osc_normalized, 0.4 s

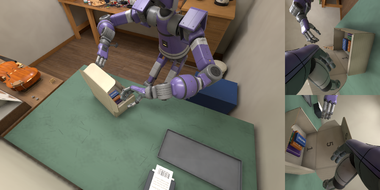R 571 -144 187, 67 -14 -73, 47 84 26, 57, tips 15 11 124, 21 83 125, 4 83 125, -13 84 121. L 627 169 156, 75 -28 -60, 30 95 -6, 34, tips 15 -23 124, 21 -72 125, 4 -71 126, -13 -72 121. Base. Camera 870 491 747, -45 -39 -80, -66 75 0

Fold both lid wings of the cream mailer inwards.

[0.049, -0.094, -0.046, -0.191, -0.131, 0.295, -0.18, 0.000, 0.000, 0.000, 0.000, 0.000, 0.000, 0.000, 0.000, 0.000, 0.000, 0.000, 0.000, 0.119, 0.059, 0.023, -0.054, -0.262, -0.159, 0.29, 0.000, 0.000, 0.000, 0.000, 0.000, 0.000, 0.000, 0.000, 0.000, 0.000, 0.000, 0.000, 0.000, 0.000, 0.000]
